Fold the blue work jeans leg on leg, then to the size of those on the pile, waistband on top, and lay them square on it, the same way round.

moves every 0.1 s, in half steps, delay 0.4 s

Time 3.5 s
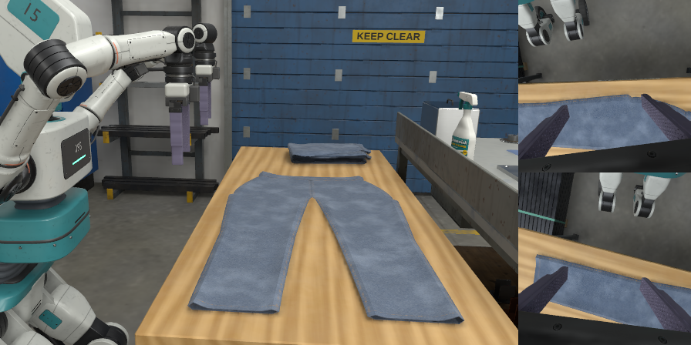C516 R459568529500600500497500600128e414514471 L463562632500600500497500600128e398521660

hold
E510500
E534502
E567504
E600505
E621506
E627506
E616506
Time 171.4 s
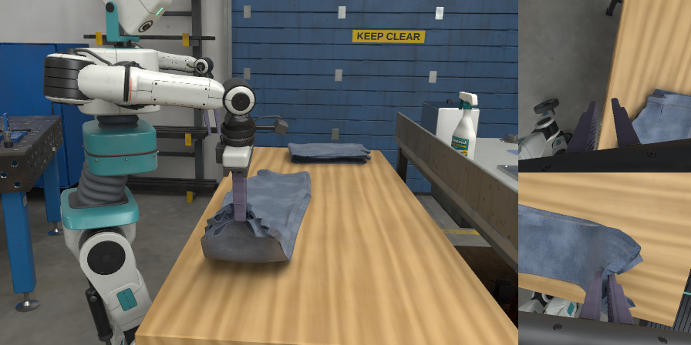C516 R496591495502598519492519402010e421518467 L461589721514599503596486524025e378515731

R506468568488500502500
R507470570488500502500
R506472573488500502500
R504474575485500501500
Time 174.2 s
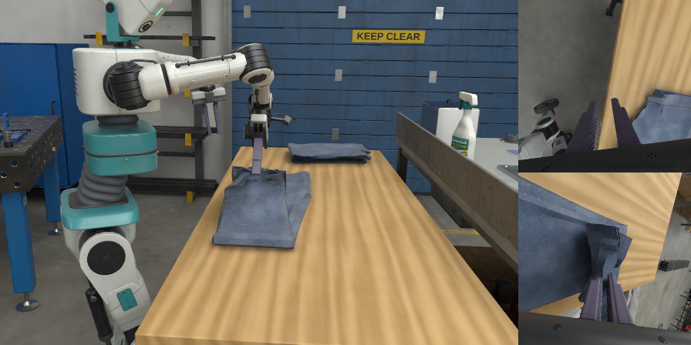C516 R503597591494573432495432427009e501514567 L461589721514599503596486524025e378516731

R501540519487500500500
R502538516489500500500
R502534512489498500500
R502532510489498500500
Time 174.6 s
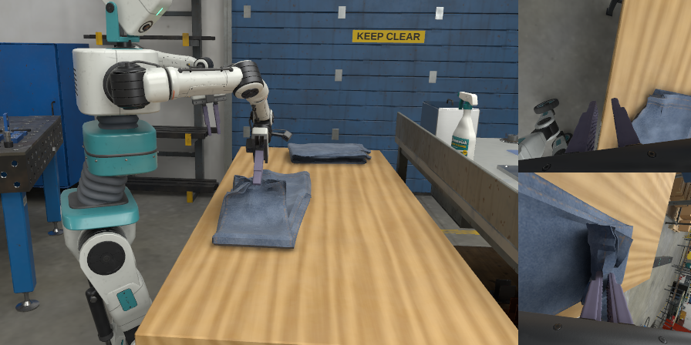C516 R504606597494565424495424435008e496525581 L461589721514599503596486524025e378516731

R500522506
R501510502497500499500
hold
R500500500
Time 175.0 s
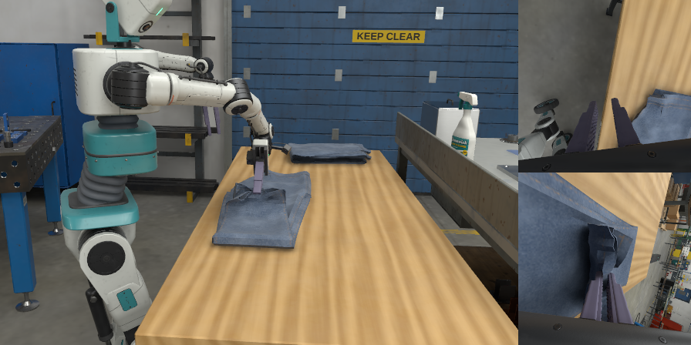C516 R504614600493558419496418442008e488538591 L461589721514599503596486524025e378516731

hold
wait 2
R501508502500500500490
R500516504502500499500
R500520504
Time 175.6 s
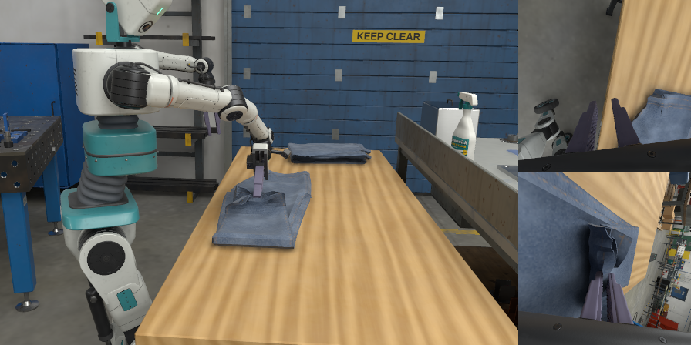C516 R504617600493556417495417444008e485543595 L461589721514599503596486524025e378516731

R501522504504500499500
R501522504504500500500
R500518504
R499510503
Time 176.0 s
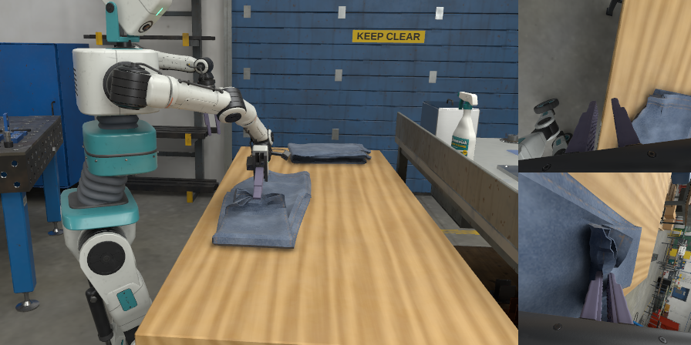C516 R504619601494557418495418443008e484545595 L461589721514599503596486524025e378516731

hold
hold
R500500500500500500517
hold
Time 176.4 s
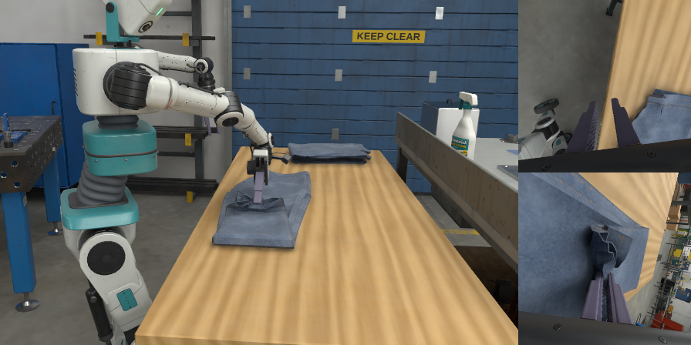C516 R504623602493559419495419442008e482548596 L461589721514599503596486524025e378516731

hold
hold
hold
hold
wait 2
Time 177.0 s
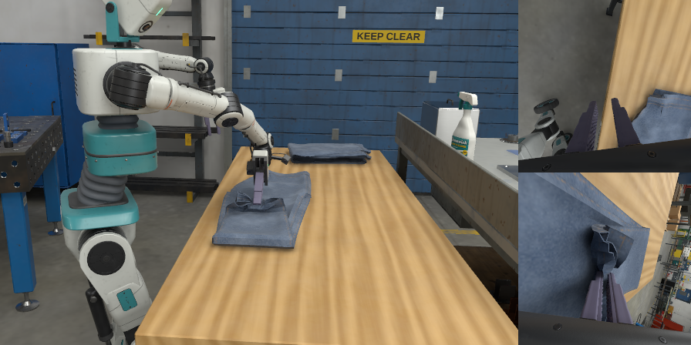C516 R504623602494559419495419441014e481548596 L461589721514599503596486524025e378516731

hold
hold
hold
hold
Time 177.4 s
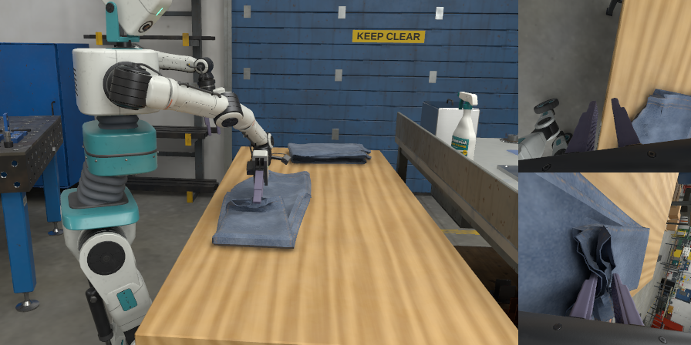C516 R504623602494559419495419442025e481548596 L461589721514599503596486524025e378516731

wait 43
R500502506504500499500
R501502515508500499500
R503502518511500500500
R501502521511500500500e505496496
R501502525513500500500
R503502526515500499500
R504500528516500498500
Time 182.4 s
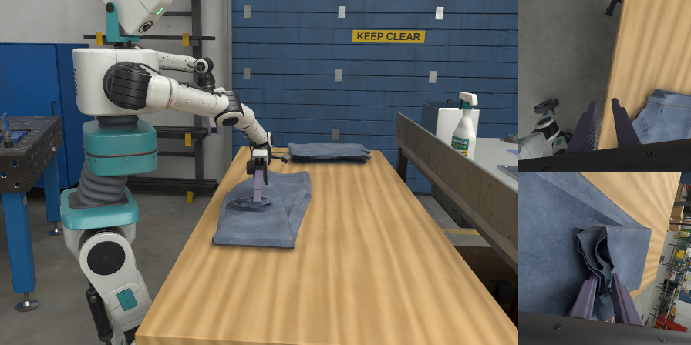C516 R505623604494561421495421439025e482547596 L461589721514599503596486524025e378516731

R503500531518500497500
R501498532519500499500
R502494533519500499500
R502492533521500499500
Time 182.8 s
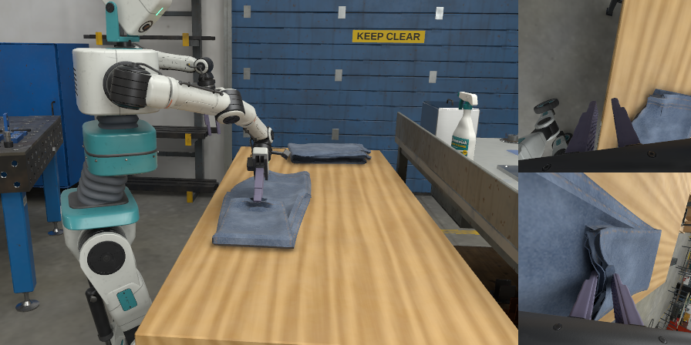C516 R505624609494568427495427432025e483545595 L461589721514599503596486524025e378516731

R502488535521500499500
R502486529521500499500
R498482524521500499500
R499476515523502498500
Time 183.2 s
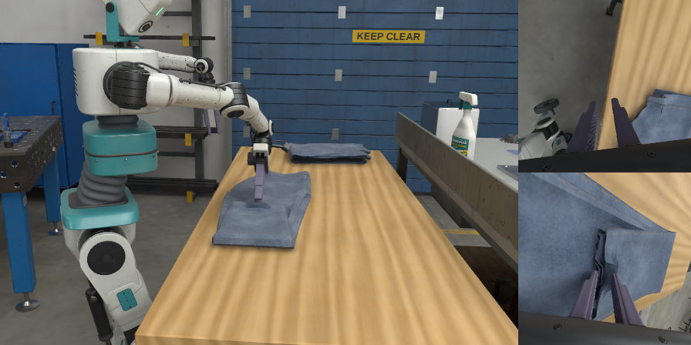C516 R505623616495578437494437423025e486540593 L461589721514599503596486524025e378516731

R498472505521502499500
R493468498521500499500
R490464497519500499500
R490458495517500500500
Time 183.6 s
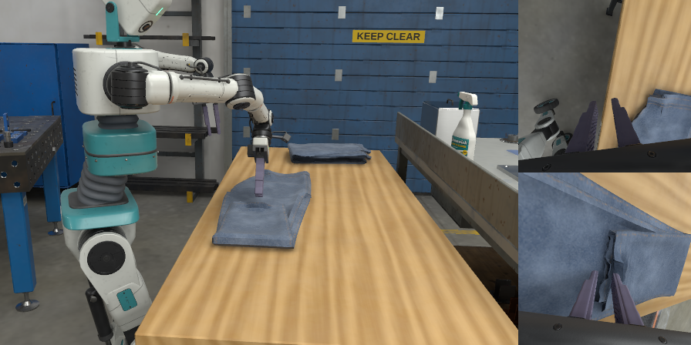C516 R506620622496587450494450414025e491533588 L461589721514599503596486524025e378516731

R489456493515500501500
R490456491513500500500
R490458489511500500500
R489458487511500500500
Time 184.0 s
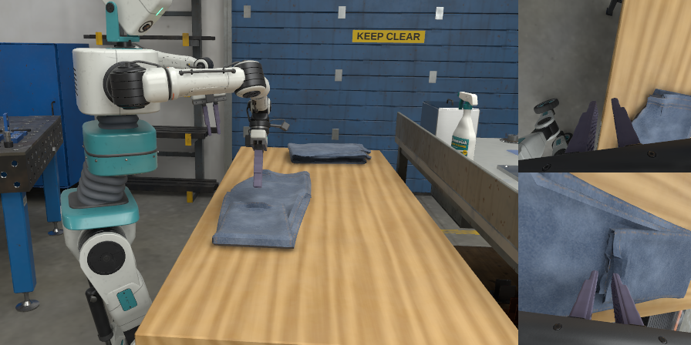C516 R504613623498594465493465407025e498524576 L461589721514599503596486524025e378516731

R490460485508500499500
R490464485506500500500
R491466486504500500500
R493470486504502500500
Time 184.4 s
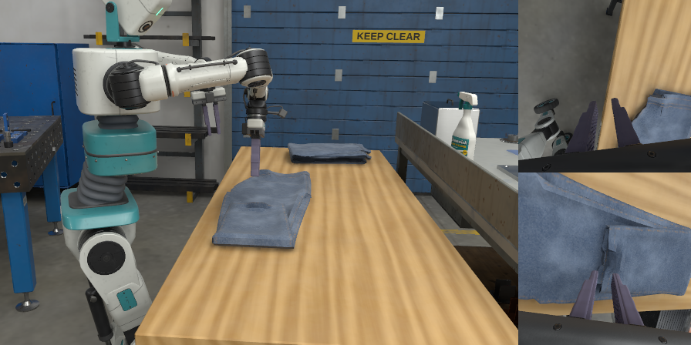C516 R502603621498597475493475403025e501516566 L461589721514599503596486524025e378516731

R493474488504500500500
R497484491
R499494496
hold
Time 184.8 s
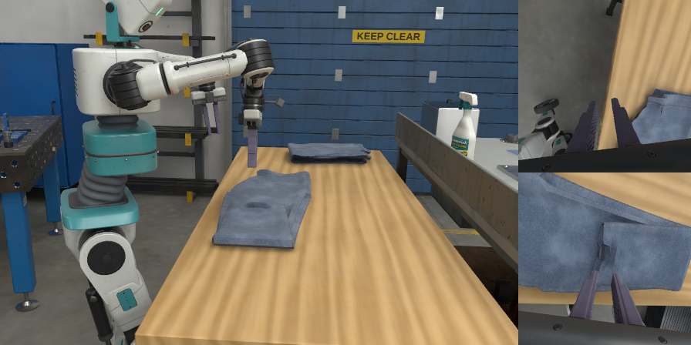C516 R500595618499598481493481402025e502511558 L461589721514599503596486524025e378516731

hold
R502500493500498500500 L494502507500506500500
R503500486503496501503 L488502513501514502503
R506498481503494501500 L482504520501516502500
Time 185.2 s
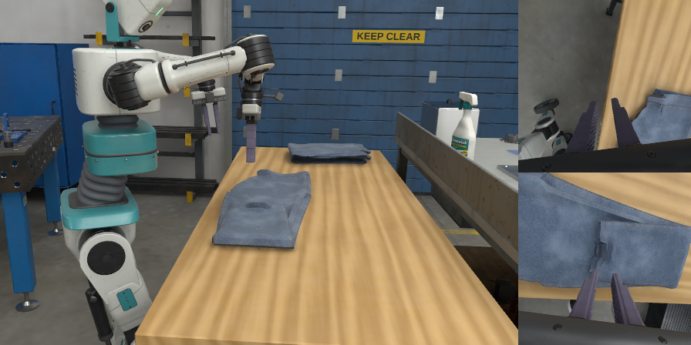C516 R499591616499599483493483402025e502509554 L461589721514599503596486524025e378516731

R507498478503492501505 L480504522501516502505
R507498478502492499500 L479504525501518502500
R508498476502494499500 L477504525501518502500
R509498471503494501500 L476506526501518504503
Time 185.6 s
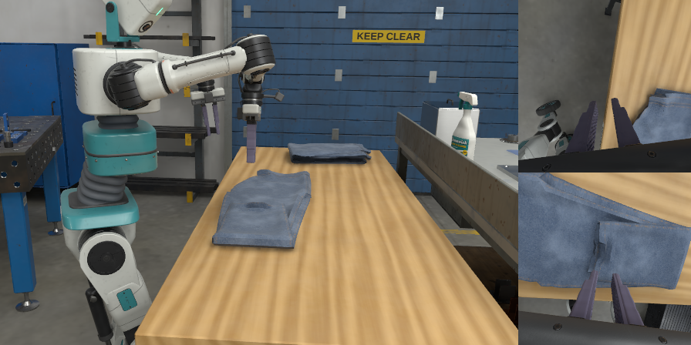C516 R499592614499599484494483402025e503509552 L460590722513599503597486519025e377516731

R510498469503492501504 L474506529501518504506
R510498469503492501500 L473506531501520502500
R509498467503492501503 L470506535501520502503
R511496466502492499500 L468508535501520504500
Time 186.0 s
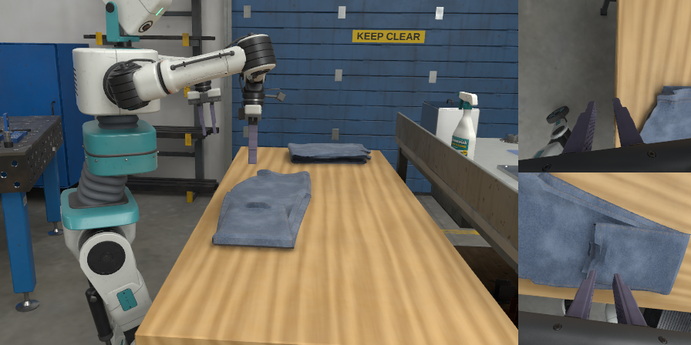C516 R501591609500599485499485401030e503508546 L455590728512599501599488506030e372519731

R510496464502492499503 L468508535501520504503
R510498464503492501500 L468506535501520502500
R510498462503490501500 L466506536501520502503
R511498462503490501500 L467508538503520503500
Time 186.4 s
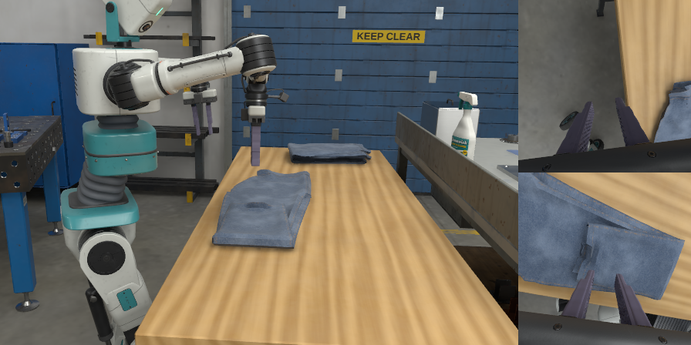C516 R503591603499599488506488401037e503509537 L449592734511599500599489491039e367522731

R511498462503492501505 L467508538503520503503
R511498462503492501500 L467508538501522504500
R511496462502492499503e486498456 L465508538501522504503
R511496462502492499500e485498459 L467506538501520502500
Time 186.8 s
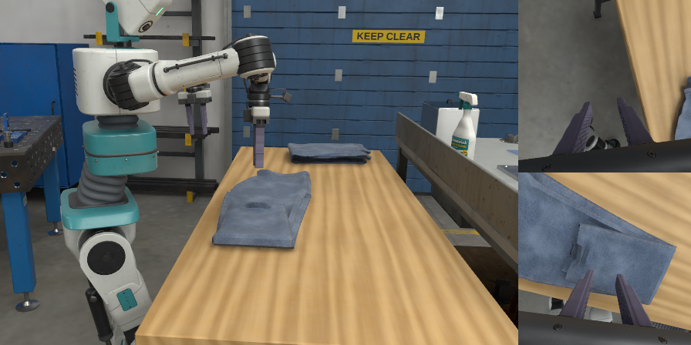C516 R505590595500599490512490401040e502509528 L442593742509600499597491476045e362525730

R510496464503492501503 L467506538501520502503
R510498464503492501500 L469506537501520504500
R510498464503492501500 L469508537503520503503
R510498464503492501500 L468508535503520501500
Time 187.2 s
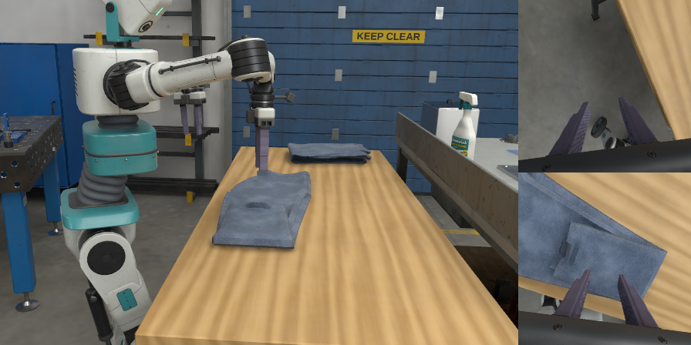C516 R508589586500600492519492402048e499510518 L435595750506600499592494461051e359527729

R509498467502492499505 L470506535501520502503
R510496469502492499500 L472504534501520504500
R510498469503492501500 L475506531501518504500
R509498471503492501500 L474506529501518502500
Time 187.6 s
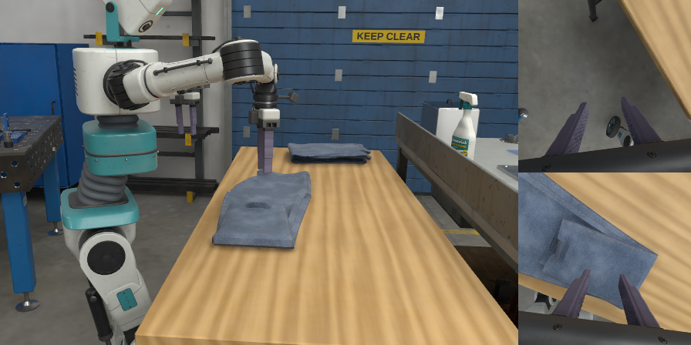C516 R510589578500600495525495403051e495512509 L428596759504600499585496447057e356528728

R507498474502492499503 L476504526501518502504
R506498476502494499500 L477504525503518503500
R507498478503494501500 L480506522503516503500
R506498481503494501500 L484504519501516502500
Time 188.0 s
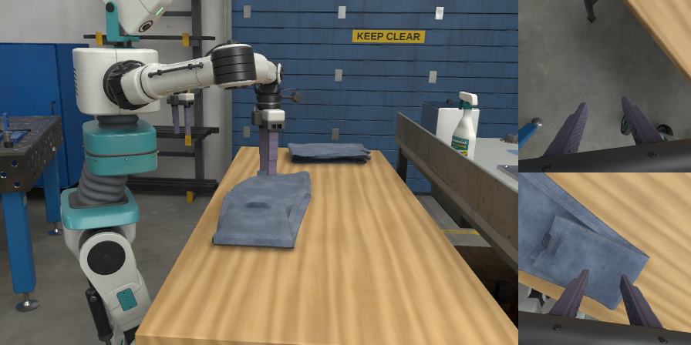C516 R512588571500600497531497405056e491514501 L421598766503600499576497435060e355529728

R505498483502494499500 L485502516501514502500
R503498490 L491502510501510502500
hold
L503500501500500500500
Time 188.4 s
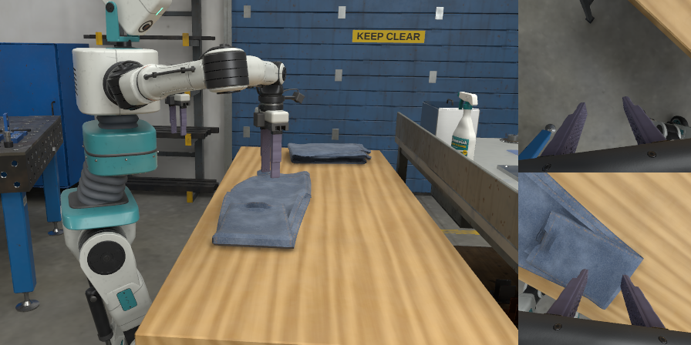C516 R513588566500600499536499407059e488516496 L417599771501600500566499425064e355529728

R500502500 L502500499
hold
hold
B500500497
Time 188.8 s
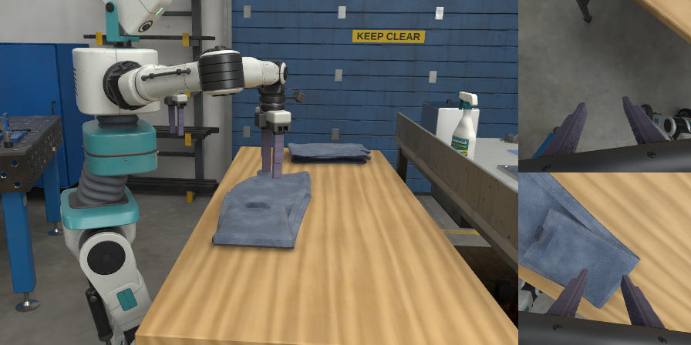C516 R514587564500600500539500408059e486516494 L414599774500600500561500421064e355529728

B500500489
B500500477
R499500498 L502498499 B500500465
B500500454
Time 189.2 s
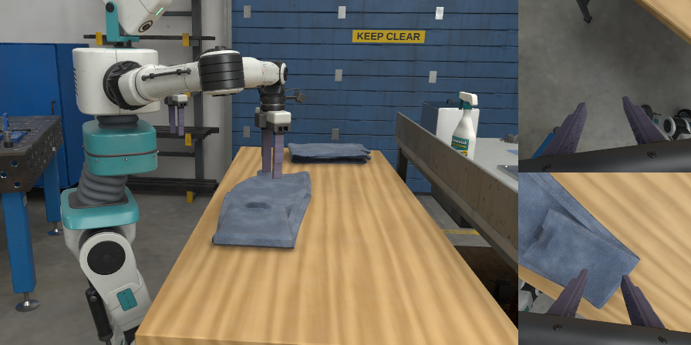C516 R514588564500600500538500408059e486516494 L415599773500600500561500421064e355529728

R501500497 L502500499 B500500444
L502500499 B500500436
L502500499 B500500430
L502500499 B500500426
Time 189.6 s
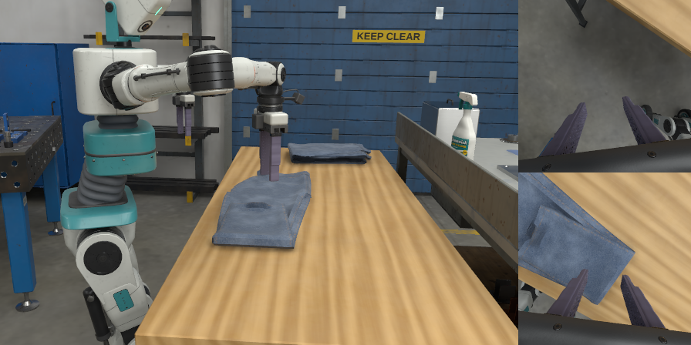C516 R512588556500600500532500405059e480516488 L426599772500600500556500417064e364529730

B500500423
R499500498 B500500423
B500500425
B500500429
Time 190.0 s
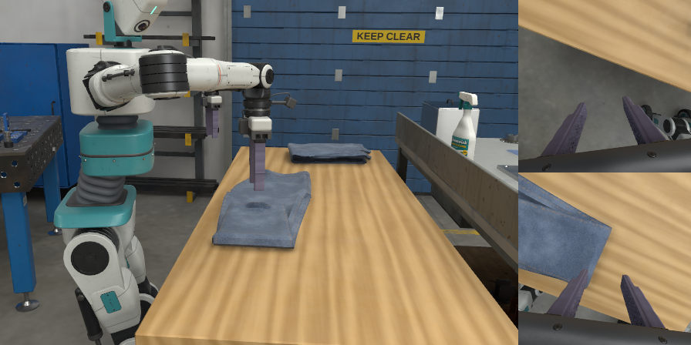C516 R503588534500600500514500401059e458516473 L459599762500600500539500408064e390529733

B500500435
B500500442
R500500503 B500500451
B500500461
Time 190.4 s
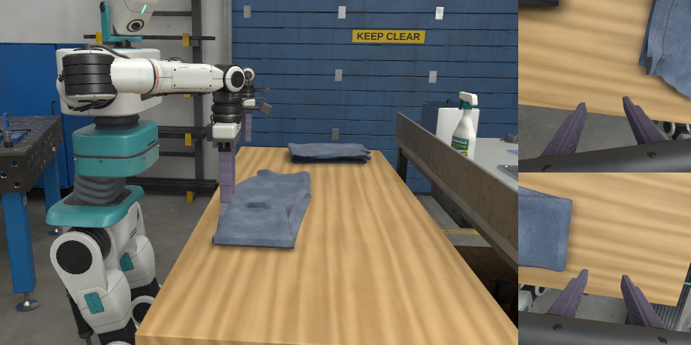C516 R485588510500600500491500400059e428517462 L496599742500600500517500401064e422528730

L499500502 B500500473
R502500501 B500500485
L498500504
hold
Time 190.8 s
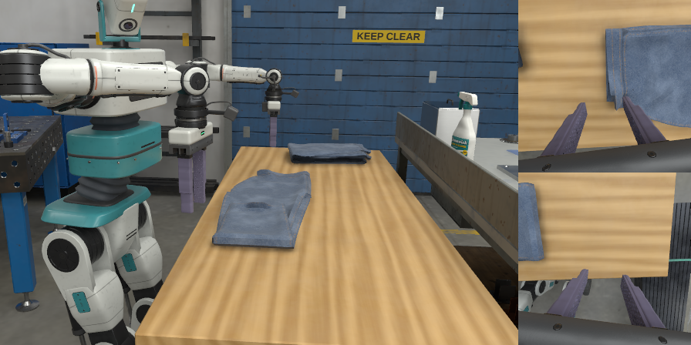C516 R469588495500600500473500404059e404516457 L521599721500600500499500400064e446528723

hold
hold
hold
E506500
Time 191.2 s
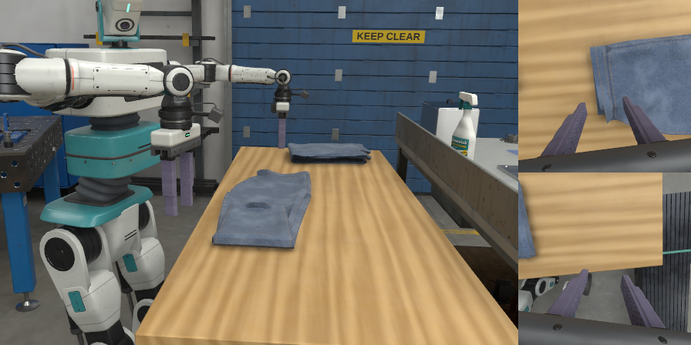C516 R464588491500600500468500405059e397516457 L528599715500600500493500400064e453529720

E526499
E557497
E591495
E619494
E636493
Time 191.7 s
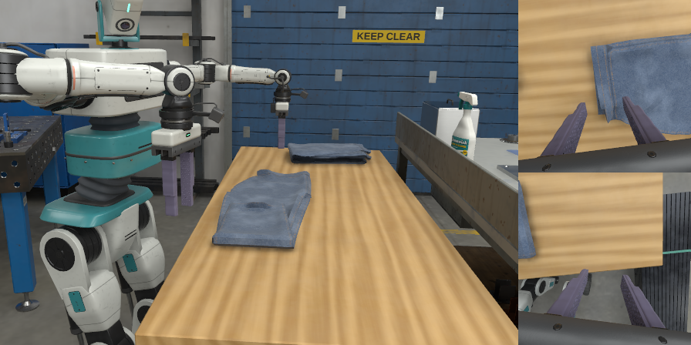C516 R464588491500600500468500405059e397516457 L527599715500600500494500400064e452529720

E641493
E631494
E609495
E576497
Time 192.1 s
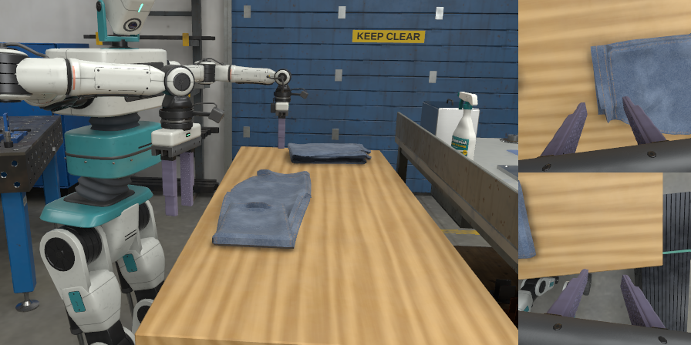C516 R464588491500600500468500405059e397516457 L527599715500600500494500400064e453529720

hold
hold
hold
hold
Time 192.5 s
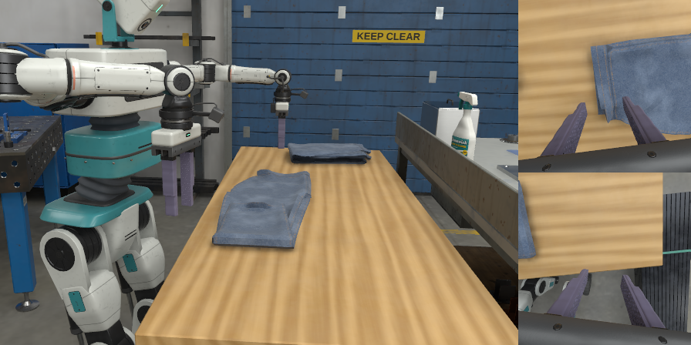C516 R464588491500600500468500405059e397516457 L527599715500600500494500400064e453529720

hold
hold
hold
L502510500
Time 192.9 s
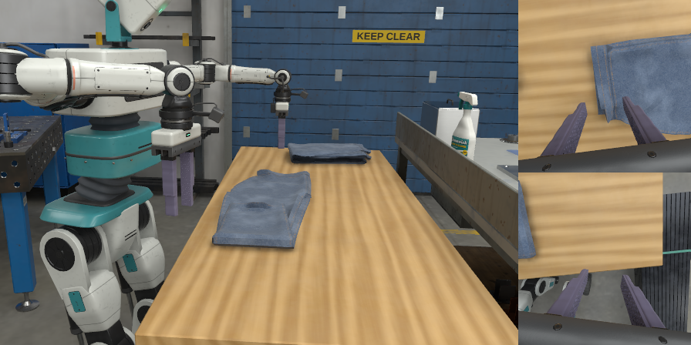C516 R464588491500600500468500405059e397516457 L527599715500600500494500400064e453529720

L502520500
L504528502498500500500
L504534502
L506538502498500500500
L506540500498502500500
L506542500498502500500
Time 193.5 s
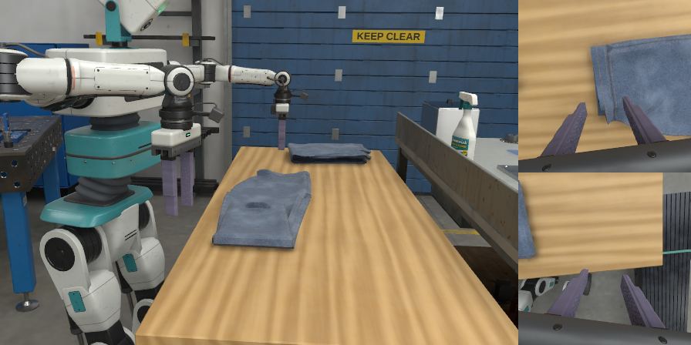C516 R464588491500600500468500405059e397516457 L528601715500600500494500400064e453529720

L508544500496500498500
L508546502
L506546502498500500500
L506544500498502500500
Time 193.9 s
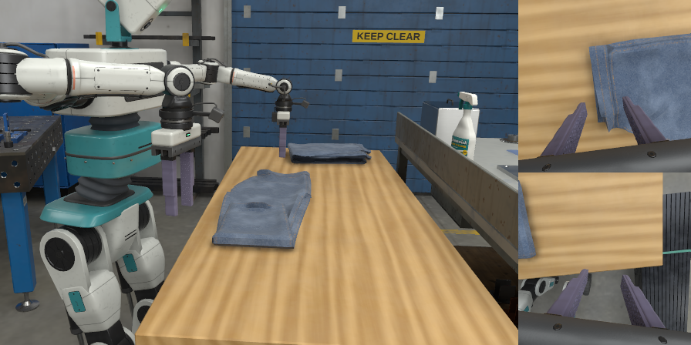C516 R464588491500600500468500405059e397516457 L529609715499600498493498400064e455528719

L506542502498502500500
L506538502498500500500
L504534500498500500500
L504530500
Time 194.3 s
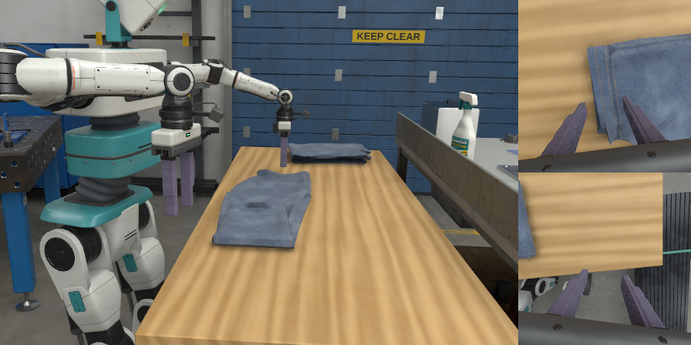C516 R464588491500600500468500405059e397516457 L530619715500600496493496400064e459528717

L504522500498500498500
L502512500
hold
hold
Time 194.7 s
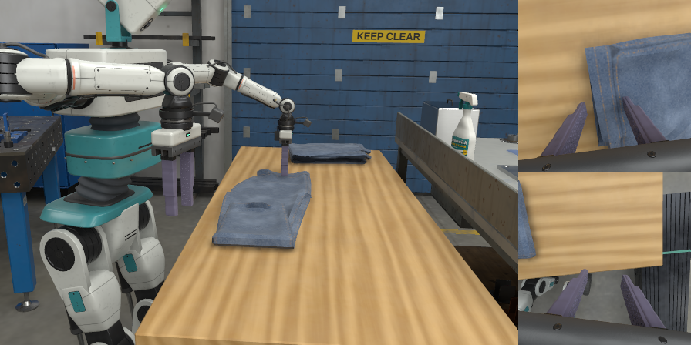C516 R464588491500600500468500405059e397516457 L531628715499600495492494400064e464529714

hold
L500504498500500500496
L500504496498500500490
L500504494
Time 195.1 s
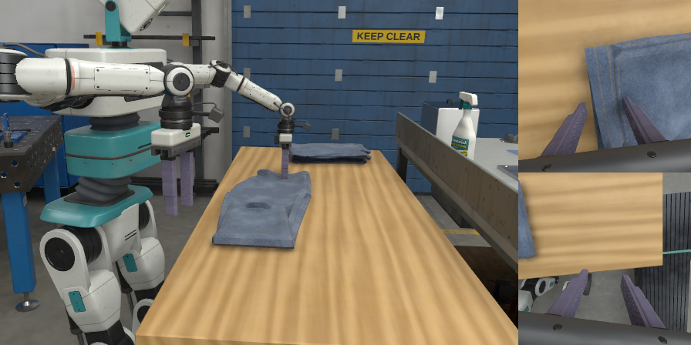C516 R464588491500600500468500405059e397516457 L532631715500600493492493401065e465530713

L500504492500500502485
L500504494500500500500
L500504496500500500494
L500504494498500500500
L500504496498500500494
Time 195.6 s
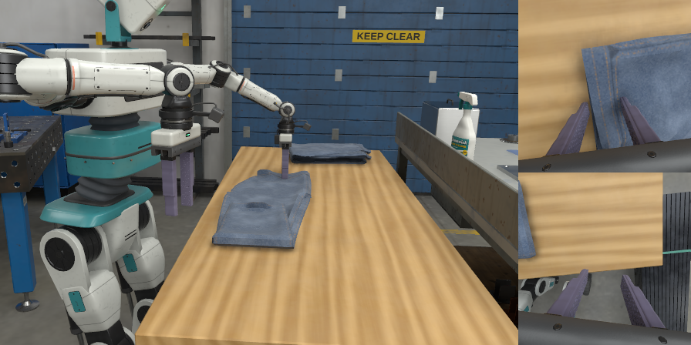C516 R464588491500600500468500405059e397516457 L532631714500600492492492401055e465530713

L498504494
L498504494498500502493
L498504492
L498506492498500500494
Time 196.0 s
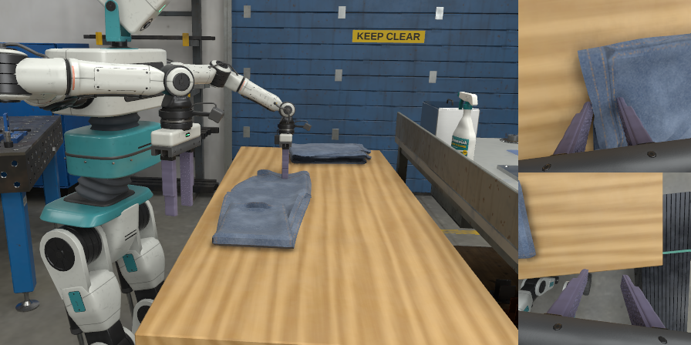C516 R464588491500600500468500405059e397516457 L532631713500600491492491401044e465530713

L498504492496500500500
L498506492494500502492
L500506492494500502500
L498506490
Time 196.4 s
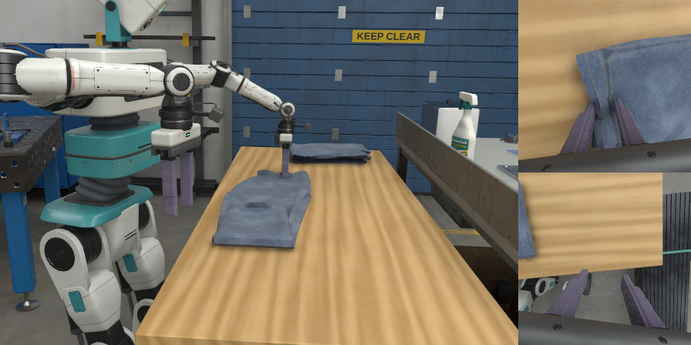C516 R464588491500600500468500405059e397516457 L532631712499599489492489401034e465530713

L498506492496500500500
hold
hold
L498506494500500502494
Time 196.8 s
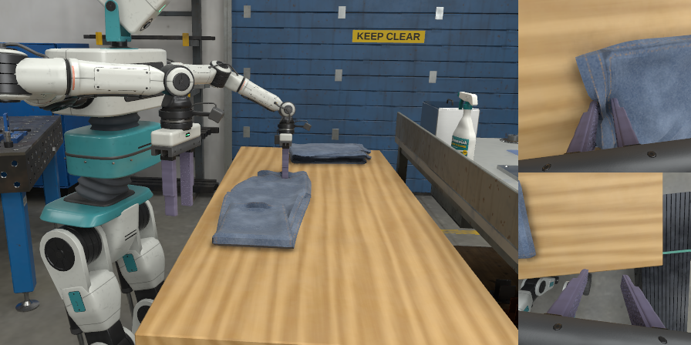C516 R464588491500600500468500405059e397516457 L532630711499599486492486401024e465530713

L498506490
hold
hold
L498506496500502500494
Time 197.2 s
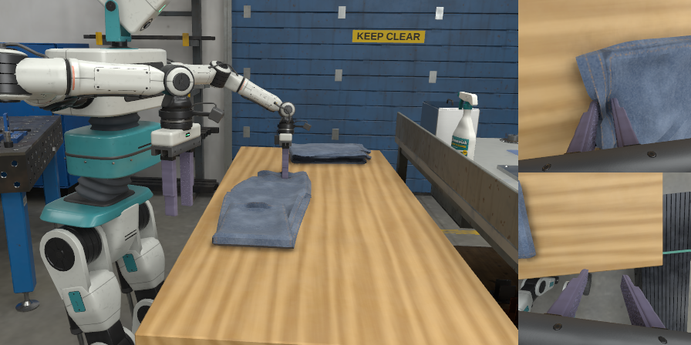C516 R464588491500600500468500405059e397516457 L532630710500599484493484402023e465530713

L498506496
L500506498500500502495
hold
L498508498500500500497
